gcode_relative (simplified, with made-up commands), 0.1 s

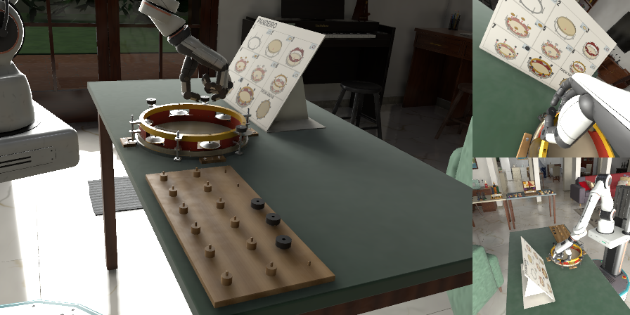R 641 100 55, -1 -1 -100, 89 -45 0, 15, tips 25 41 155, 25 92 157, 9 62 105, -14 57 94, -30 56 84. Base. Camera -146 -936 426, 61 69 -38, 76 -64 6

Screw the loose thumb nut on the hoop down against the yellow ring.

G91 G1 X-0.2 Y0.7 Z0.1 A0.4 B-0.1 C1.0 S14.0
M100 (thumb) 0.1 0.7 -0.9
